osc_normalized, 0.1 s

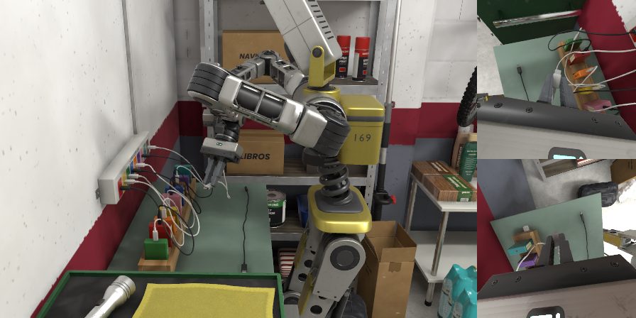R 360 -291 200, 0 -18 -98, -100 -3 0, 11. L 346 97 210, 28 58 -77, 90 -44 0, 15. Base. Camera 197 1208 703, 6 -93 -35, -100 -6 0

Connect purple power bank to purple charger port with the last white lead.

[0.063, 0.005, 0.065, 0.115, -0.001, 0.014, 1.00, 0.074, -0.075, 0.080, 0.001, 0.000, -0.115, 1.00, 0.000, 0.000, 0.000]
